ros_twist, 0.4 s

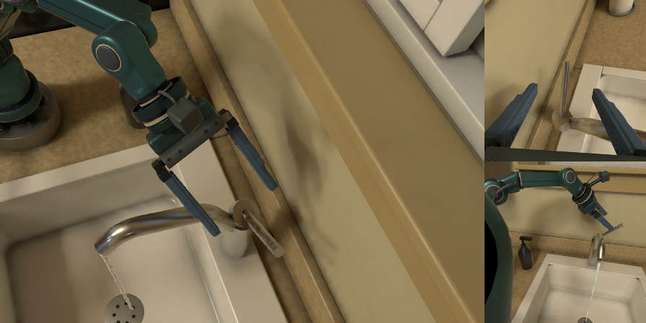R 491 -103 274, 74 -18 -64, -47 -83 -31, 80. Camera 535 -341 795, -11 49 -86, 92 39 11

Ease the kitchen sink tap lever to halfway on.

twist: {linear: {x: -0.003, y: -0.001, z: 0.002}, angular: {x: 0.00, y: 0.00, z: 0.00}}
gripper: {position: 0.080}
